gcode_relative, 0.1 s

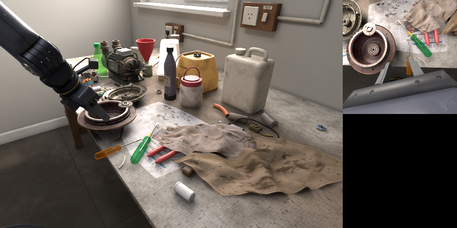R 511 -103 130, 49 8 -87, 28 -96 7, 49. Base. Camera 356 -702 461, 50 71 -49, 82 -57 0

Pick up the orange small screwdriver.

G91 G1 X-5.0 Y-5.0 Z-2.3 A0.7 B-1.3 C-2.7 S45.8
